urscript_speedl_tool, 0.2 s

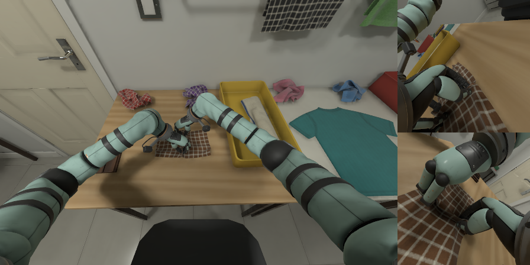R -68 536 382, 0 100 -1, -100 0 0, 0, tips 13 36 103, 17 47 104, 3 46 103. L -70 535 297, 0 100 0, -100 0 0, 0, tips 14 -36 103, 18 -47 104, 3 -47 104. Base. Head 0 46. Camera 550, 0 81 59, 100 0 0

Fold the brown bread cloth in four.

speedl(in_tool([0.000, 0.000, -0.036, 0.00, 0.00, 0.00]), a=5) # right
rq_move(255) # right
set_thumb([0.000, 0.000, 0.000]) # right
set_index([0.000, 0.000, 0.000]) # right
set_middle([0.000, 0.000, 0.000]) # right
speedl(in_tool([-0.001, -0.002, -0.035, 0.00, 0.00, 0.00]), a=5) # left
rq_move(255) # left
set_thumb([0.000, 0.000, 0.000]) # left
set_index([0.000, 0.000, 0.000]) # left
set_middle([0.004, 0.005, -0.002]) # left
set_base([0.000, 0.000, 0.00])
set_head([0.00, 0.00])
